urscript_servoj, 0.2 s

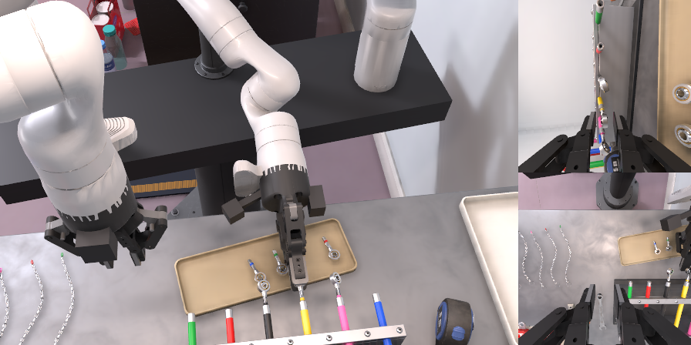R joints 17 23 2 83 -1 74 -22, 505 -199 1016, -1 0 -100, 12 99 0, 27. L joints 102 80 62 130 -35 -38 36, 525 19 897, 98 -11 -14, -13 2 -99, 25. Camera 836 -104 1609, -56 13 -82, 23 97 -1
servoj([0.3030, 0.3989, 0.0365, 1.4555, -0.0203, 1.2921, -0.3875]) # right
rq_move(175) # right
servoj([1.7866, 1.4021, 1.0809, 2.2756, -0.6189, -0.6714, 0.6227]) # left
rq_move(181) # left

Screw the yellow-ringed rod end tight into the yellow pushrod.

servoj([0.3026, 0.3991, 0.0364, 1.4550, -0.0209, 1.2930, -0.3870]) # right
servoj([1.7375, 1.3266, 0.9965, 2.2784, -0.6892, -0.7445, 0.5320]) # left
